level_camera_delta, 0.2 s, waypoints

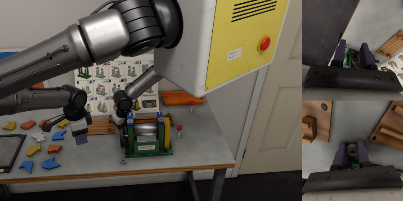R -126 814 917, 0 100 0, 82 0 57, 24. L -257 641 688, 0 100 0, -39 0 92, 31. Base. Camera 830, 0 57 82, 100 1 0

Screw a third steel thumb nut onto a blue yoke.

R500500500500500500476 L500500500500500500500 B500500500
